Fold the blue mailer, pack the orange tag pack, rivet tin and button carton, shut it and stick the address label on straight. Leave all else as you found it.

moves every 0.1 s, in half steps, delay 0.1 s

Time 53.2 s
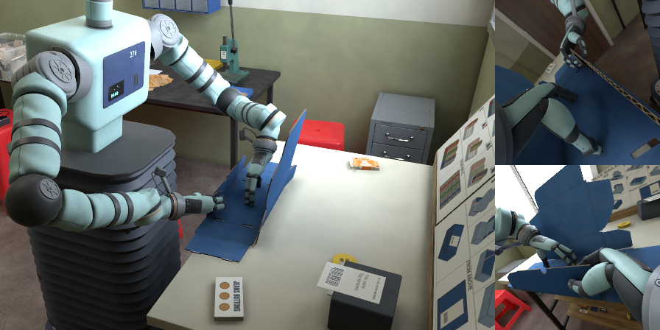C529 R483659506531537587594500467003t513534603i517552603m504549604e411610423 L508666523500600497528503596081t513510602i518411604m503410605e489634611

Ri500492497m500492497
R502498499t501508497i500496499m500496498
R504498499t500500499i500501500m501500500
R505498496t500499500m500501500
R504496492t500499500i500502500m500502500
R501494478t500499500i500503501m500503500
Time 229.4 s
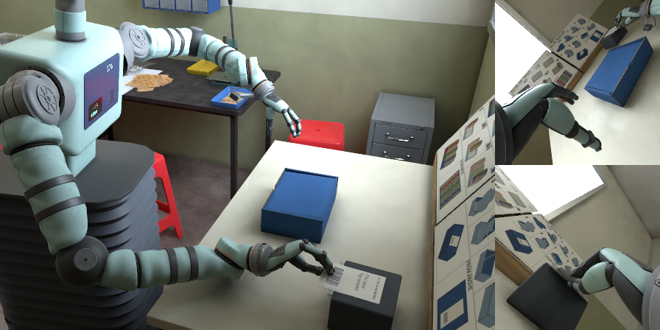C529 R541649425585537463534407485000t513535604i518542606m503543604e428638418 L528636556518597484425524562078t512506605i518415605m503415605e459592636

R477480508
R471474509
R477466506
R483456505e493490483
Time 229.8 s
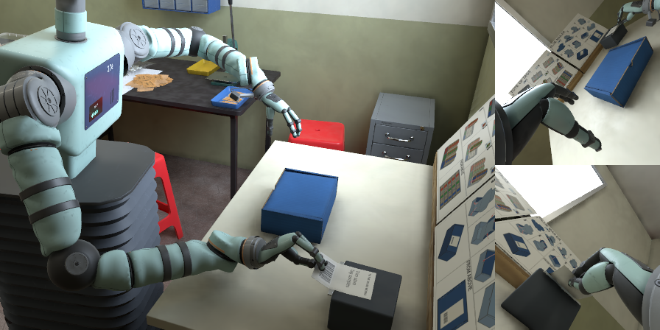C529 R537644427585537464534407485000t512536603i518542606m501543604e424639416 L528635556519597484425524562078t512506605i518415605m503415605e459592636

R485448507
R483440507
R481440507
R481444507
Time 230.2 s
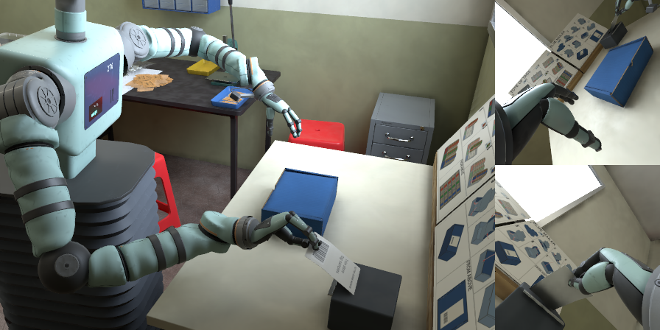C529 R533631429585538464535407485000t512536603i518542606m501543604e422637412 L528636556519597484425524562078t512506605i518415605m503415605e459592636

R487460504
R494482501
hold
hold
